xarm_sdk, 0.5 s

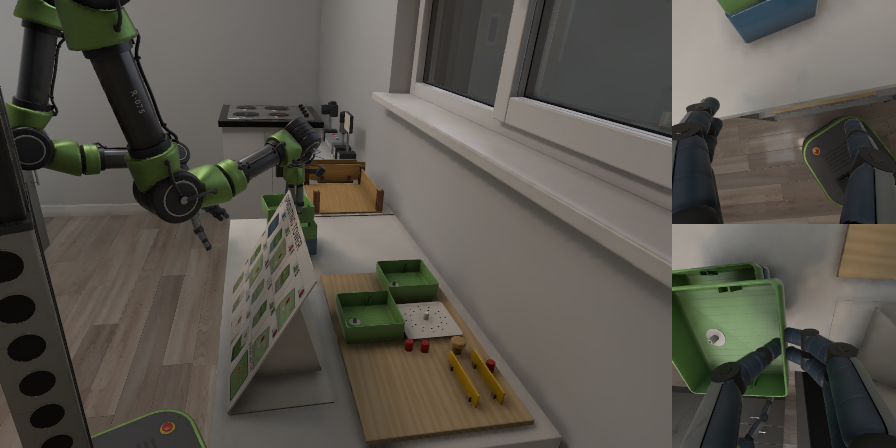R 518 -48 1046, 1 5 -100, -27 -96 -5, 0, tips 0 -7 145, 12 7 146, -12 7 147. L 360 132 947, 51 -19 -84, -60 -77 -19, 126, tips 0 75 145, 12 -74 147, -12 -74 147. Base. Camera -21 -1022 1513, 53 74 -41, 83 -56 5
right.set_servo_cartesian([518.3, -48.3, 1045.9, -177.0, 0.5, -15.9])
right.set_gripper_position(0)
right.move_thumb(0.0, -7.0, 145.2)
right.move_index(11.5, 7.1, 145.9)
right.move_middle(-11.5, 6.7, 146.7)
left.set_servo_cartesian([360.5, 131.7, 947.2, -167.3, -30.3, -44.5])
left.set_gripper_position(850)
left.move_thumb(0.0, 75.2, 145.4)
left.move_index(11.5, -74.1, 146.5)
left.move_middle(-11.5, -74.1, 146.5)
base.move(0.0, 0.0, 0.0)

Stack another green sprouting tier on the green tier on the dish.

right.set_servo_cartesian([536.2, -32.3, 1038.8, -175.3, 0.3, -15.4])
right.move_thumb(0.0, 19.2, 130.0)
right.move_index(11.5, -13.8, 134.9)
right.move_middle(-11.5, -15.4, 134.3)
left.set_servo_cartesian([360.1, 131.8, 947.3, -167.3, -30.4, -44.5])
base.move(0.0, 0.1, 0.0)
